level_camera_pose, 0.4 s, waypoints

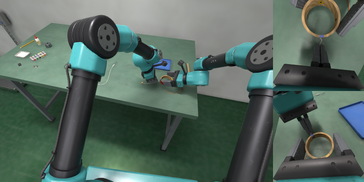R 191 594 597, -83 39 39, 43 0 90, 74. L 113 614 597, 45 89 -3, -8 1 -100, 0. Camera 1497, 0 77 64, 100 0 0
R548649399417539539543500590074 L528654399545589497492501400000

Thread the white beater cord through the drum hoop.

R548649399417539539543500590068
